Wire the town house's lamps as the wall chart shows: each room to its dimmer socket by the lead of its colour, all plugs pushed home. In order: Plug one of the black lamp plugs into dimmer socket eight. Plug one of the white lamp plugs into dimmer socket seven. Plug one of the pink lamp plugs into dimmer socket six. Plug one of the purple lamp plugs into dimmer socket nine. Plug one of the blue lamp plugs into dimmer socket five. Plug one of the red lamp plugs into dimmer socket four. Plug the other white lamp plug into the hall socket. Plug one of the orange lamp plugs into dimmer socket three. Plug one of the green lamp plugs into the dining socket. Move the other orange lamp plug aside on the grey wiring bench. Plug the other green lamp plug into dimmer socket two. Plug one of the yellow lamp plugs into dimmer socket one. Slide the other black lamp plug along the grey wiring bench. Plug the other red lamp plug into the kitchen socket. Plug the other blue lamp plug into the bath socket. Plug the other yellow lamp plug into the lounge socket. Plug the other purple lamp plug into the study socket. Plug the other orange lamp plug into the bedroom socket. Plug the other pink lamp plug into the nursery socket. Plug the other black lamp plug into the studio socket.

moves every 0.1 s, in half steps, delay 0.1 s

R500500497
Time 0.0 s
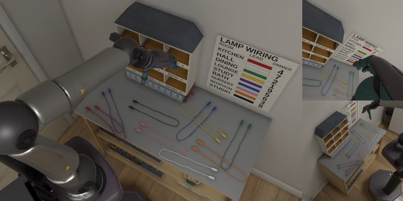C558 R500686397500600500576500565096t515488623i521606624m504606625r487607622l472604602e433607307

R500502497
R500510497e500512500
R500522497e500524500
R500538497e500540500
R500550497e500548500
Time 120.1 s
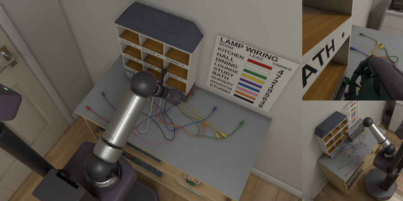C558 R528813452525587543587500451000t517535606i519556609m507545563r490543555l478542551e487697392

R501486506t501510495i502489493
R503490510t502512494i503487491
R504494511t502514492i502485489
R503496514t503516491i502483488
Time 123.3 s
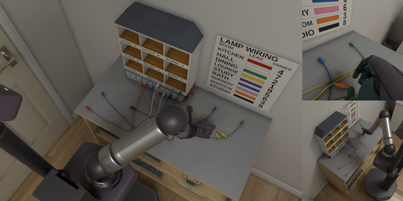C558 R558817407506587550599500488010t517529607i517565608m507544574r490540566l478540559e512693352

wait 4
R498500501
hold
hold
R497498499
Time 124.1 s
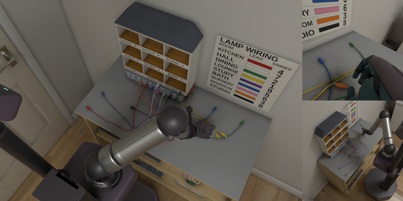C558 R557817407506587550599500488010t517529607i517565608m507544574r490540566l478540559e512693352

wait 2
R505510522
R511522544
R514538559
R514544554
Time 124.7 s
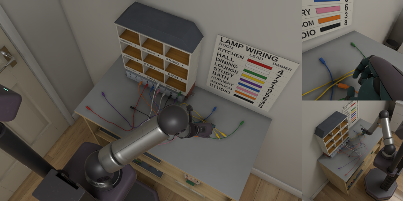C558 R558819410506587550599500488010t517529607i517565608m507544574r490540566l478540559e513694355

R508550530
R504550507500500500500
R498544488
R497534479
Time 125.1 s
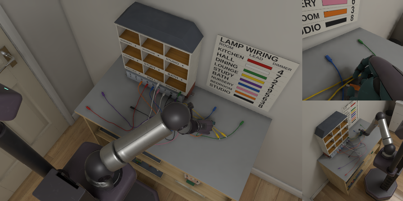C558 R560828416506587550599500489010t517529607i517565608m507544574r490540566l478540559e516704361

R497522481
hold
hold
hold
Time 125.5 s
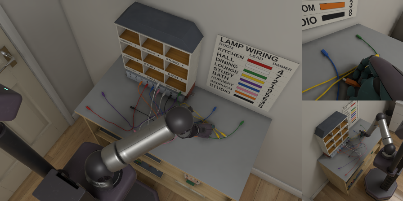C558 R560831414506587550599500489010t518529607i517565608m507544574r490540566l478540559e518706359

hold
hold
Rt499501500
hold
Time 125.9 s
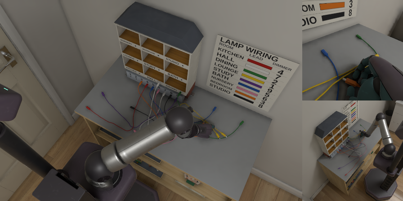C558 R560831414506587550599500489010t518529607i518565608m507544574r490540566l478540559e518706359

hold
hold
hold
R499500498t499504500i501496500
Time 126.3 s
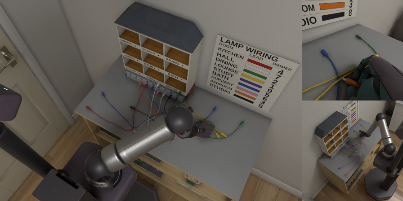C558 R560831414506587550599500489010t518529607i518565608m507544574r490540566l478540559e518706359

R499498498t500505500i501495500
Ri501495500
Ri500495500
Ri500495500
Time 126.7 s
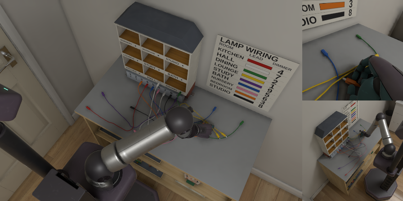C558 R560831414506587550599500489003t518533607i519560608m507544574r490540566l478540559e518706359

R499494498t500498500i500499500
R499484498t500506496i501492496m500500498r500500499
R499470498t501515492i503486491m500500497r500500497l500500498
R499460498t502520489i504482488m500500497l501500497
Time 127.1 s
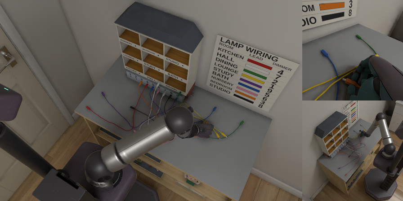C558 R560830414506587550599500489001t518534606i519556607m507544573r490540565l478540559e517704359

R497458499t502519489i504482488m500500497r500500497
R497468499t502515492i503485491m500500497r500500497l501501498
Rt501511494i502489493m500500497l501501498
Rt501509496i502490495m500500497r500500497l500500498
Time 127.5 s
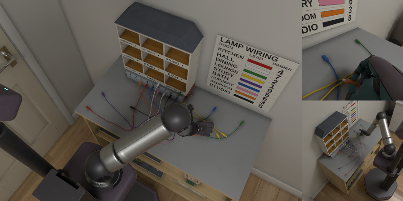C558 R560824414506587550599500489000t518535606i519556608m507544570r490540562l479540556e515700359

Rm500500497l500500498
Ri499490494m500500497r500500497l500500498
hold
Rt501510495m500500497r499501498l500501498
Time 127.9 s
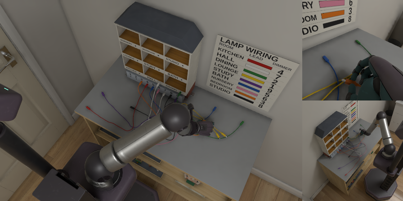C558 R560824414506587550599500489000t517535607i519556609m507544565r491540558l479540553e515699359

hold
hold
Rm500501499r500501499l500501499
R503498496500508500500
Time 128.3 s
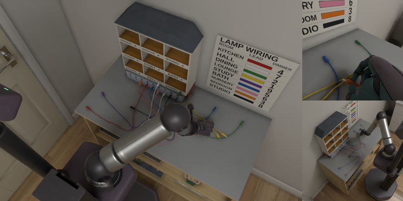C558 R560824414506587550599500489000t517535607i519556608m507544563r490541557l478541551e515699359

R506498490500524500500
R512496484500542500500r500502499e475496550
R515496482500558500500e469498563
R520496478500568500500t502512494i503488493
